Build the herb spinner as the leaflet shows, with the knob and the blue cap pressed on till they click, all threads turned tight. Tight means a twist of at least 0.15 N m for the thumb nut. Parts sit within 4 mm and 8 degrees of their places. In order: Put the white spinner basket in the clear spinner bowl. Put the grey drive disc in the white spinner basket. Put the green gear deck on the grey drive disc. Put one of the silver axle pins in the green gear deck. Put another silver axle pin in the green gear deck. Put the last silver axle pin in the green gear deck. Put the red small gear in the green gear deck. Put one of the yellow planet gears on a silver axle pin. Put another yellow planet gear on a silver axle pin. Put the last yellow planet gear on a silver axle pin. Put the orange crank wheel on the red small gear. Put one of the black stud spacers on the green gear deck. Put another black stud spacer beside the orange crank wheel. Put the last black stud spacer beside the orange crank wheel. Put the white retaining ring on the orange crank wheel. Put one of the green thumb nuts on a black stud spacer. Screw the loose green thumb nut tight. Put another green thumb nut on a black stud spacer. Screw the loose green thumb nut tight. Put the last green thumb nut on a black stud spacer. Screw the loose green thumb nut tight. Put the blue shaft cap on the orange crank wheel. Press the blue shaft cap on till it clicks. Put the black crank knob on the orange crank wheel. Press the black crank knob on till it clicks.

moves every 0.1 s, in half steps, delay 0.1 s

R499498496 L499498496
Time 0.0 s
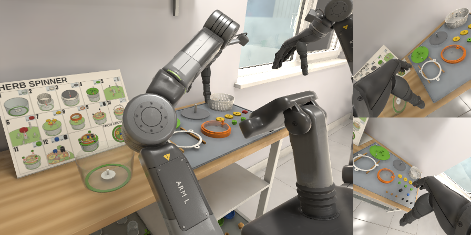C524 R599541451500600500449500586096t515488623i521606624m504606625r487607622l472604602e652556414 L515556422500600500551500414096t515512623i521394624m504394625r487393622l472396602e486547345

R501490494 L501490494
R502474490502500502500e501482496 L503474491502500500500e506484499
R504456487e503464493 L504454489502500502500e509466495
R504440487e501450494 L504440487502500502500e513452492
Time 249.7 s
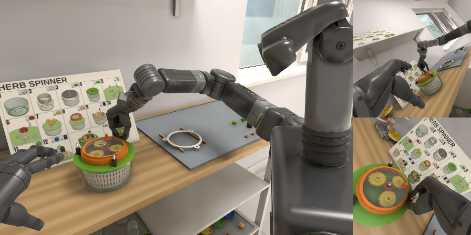C524 R455591413499600500409500542003t515533624i516555626m506545563r489543556l478542551e539556452 L442572330512564576490577437096t515512623i521394624m504394625r487393622l472396602e482560221

hold
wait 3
R502498502t501508498i502491497
R502496502t500501500i500499500
Rt500499500i500501500
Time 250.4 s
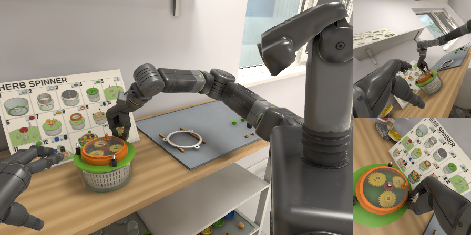C524 R455590413500600500409500542003t515532624i516556626m506545563r489543556l478542551e539556452 L442572330512564576490577437096t515512623i521394624m504394625r487393622l472396602e482560221

Rt500499500i499501500
Rt500498500i500502500
Rt500498500i500503500
R504494499t500496499i499508499m500499503r500499502l500499502
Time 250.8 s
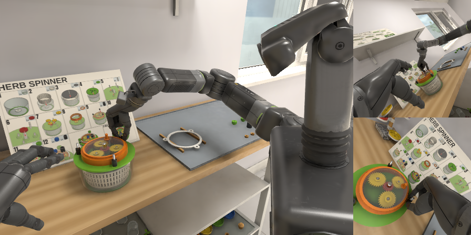C524 R455590413500600500409500542007t515530624i516558626m506545563r489543556l478542551e539556452 L442572330512564576490577437096t515512623i521394624m504394625r487393622l472396602e482560221

R502490500t500498500i499506500r501497504l500499503
R502482500t500500501i499504500m500499507r500498506l501498505
R502474500t500502501m500500505r500500504l501499503
R502458500t500502500m500500503r500500503l501498503
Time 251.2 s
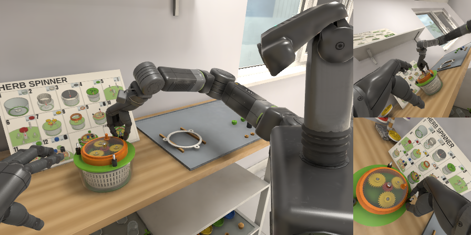C524 R455589413500600500409500542012t515527624i515564626m506544567r490540560l478541554e539556452 L442572330512564576490577437096t515512623i521394624m504394625r487393622l472396602e482560221

R502448502m500500502r500500502l501499503
R504452501m500500502r500500502
R504464501m500500502r500500502l500500502
R502478500m500500502r500500502
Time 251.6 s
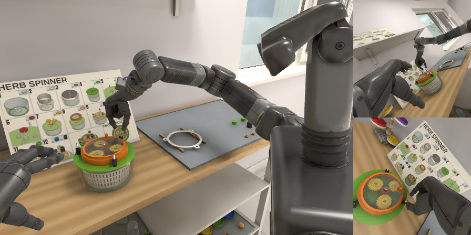C524 R455580413500600500409500542010t515529624i515565626m506544571r490541564l479539558e538552451 L442572330512564576490577437096t515512623i521394624m504394625r487393622l472396602e482560221

Rm500500502
Rm500500502
hold
hold
Rt500499500i500502500m500500501
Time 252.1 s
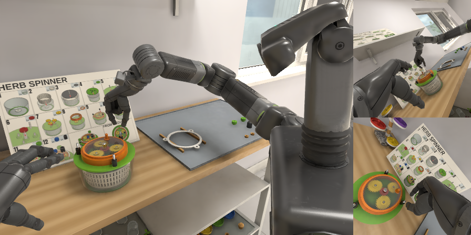C524 R455578413500600500409500542010t515530624i515565626m507543574r490541566l478539559e538551450 L442572330512564576490577437096t515512623i521394624m504394625r487393622l472396602e482560221

Rt500490502i500512502m499501512
Rt500476502i502525502m498511533
Rt500466499i505531499m497537546
Rt500469497i508526497m500558536
Ri507516496m502545515
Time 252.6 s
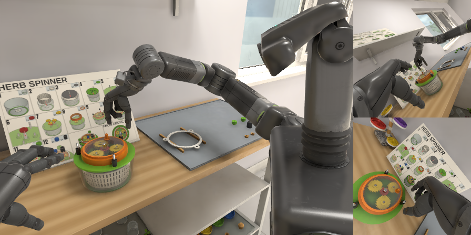C524 R455578413500600500409500542065t515501626i518594627m504567618r490541566l478539559e538551450 L442572330512564576490577437096t515512623i521394624m504394625r487393622l472396602e482560221

Rm502527502
hold
hold
hold
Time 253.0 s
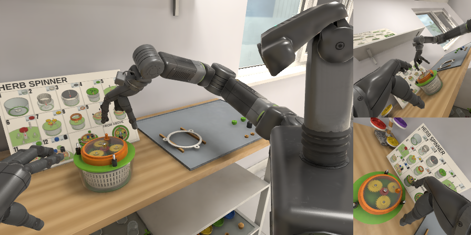C524 R455578413500600500409500542096t515488623i524601626m506606626r490541566l478539559e538551450 L442572330512564576490577437096t515512623i521394624m504394625r487393622l472396602e482560221

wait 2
R517498507t500508502i500499500m500497500
R537498516t500513502i500494500m500492500
R567498530500502500500t500515501i500492499m500489500
R589502541t500511500m500489500e579510540
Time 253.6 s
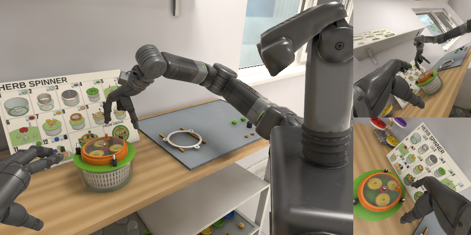C524 R459578415500600500409500542085t515498625i523596627m506600626r490541566l478539559e544552453 L442572330512564576490577437096t515512623i521394624m504394625r487393622l472396602e482560221

R602512547500504500500t500508499i500492499m500489499e596516542
R604522546t500510500i500489500m500489500
R600530547500504498500t500512500i500488500m500488500
R596534546t500511500i500488500m501488500
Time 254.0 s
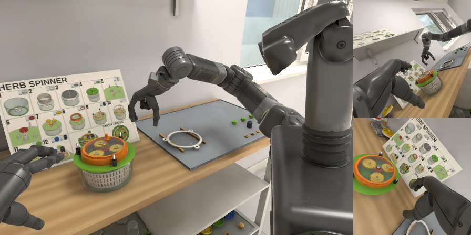C524 R479581424499600500410499544058t515511625i523584625m506585625r490541566l478539559e564557461 L442572330512564576490577437096t515512623i521394624m504394625r487393622l472396602e482560221

R596536544500502498500t500509500i500488500m501488500
R598538541500502500500t500509500i500488500m500488500
R598538543500504500500t500509500i500493500m500489500
R598538543t500504500i500495500m500494500
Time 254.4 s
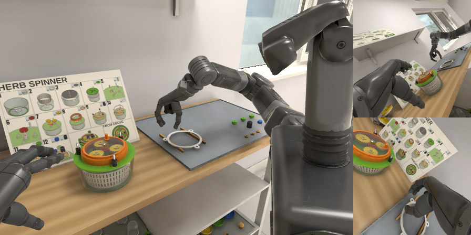C524 R496588432500600500411500545034t515522625i524570625m507571626r490541566l478539559e581564463 L442572330512564576490577437096t515512623i521394624m504394625r487393622l472396602e482560221

R596538544500502498500t500504500i500497500m500497500
R594538542500502498500t500504499i500497499m500498499
R576536533500502500500t500502500i500499500m500499500e600536464
R554536522500502500500t500501500
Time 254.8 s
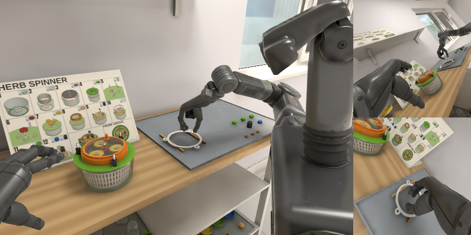C524 R518597442500600500412500547020t515529624i523564625m506564625r490541566l478539559e612574457 L442572330512564576490577437096t515512623i521394624m504394625r487393622l472396602e481560221

R528530512
R513524504
R504520501
R502518500
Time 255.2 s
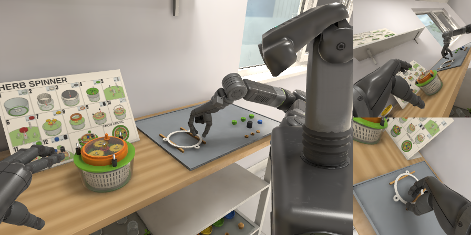C524 R523603444500600500412500547020t515529625i524565625m507564625r490541566l478539559e618576454 L443572330512564576490577437096t515512623i521394624m504394625r487393622l472396602e481560221

R500510500
hold
hold
hold
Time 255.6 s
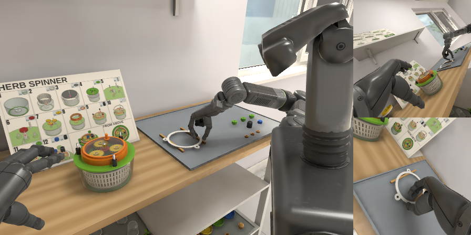C524 R523605444500600500412500548020t515529625i524565625m507564625r490541566l478539559e619576453 L442572330512564576490577437096t515512623i521394624m504394625r487393622l472396602e481560221

hold
hold
hold
R500498498
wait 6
R500508498e506484499 Le502490500
R500516498
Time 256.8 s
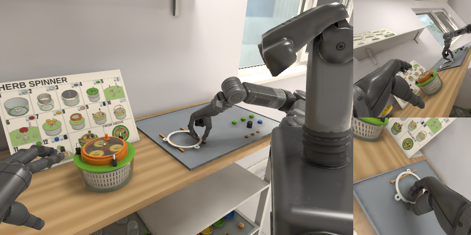C524 R523605444500600500412500548020t515529625i524565625m507564625r490541566l478539559e619576453 L442572330512564576490577436096t515512623i521394624m504394625r487393622l472396602e481560221

R502522498
R502528500
R500522500
R500514500
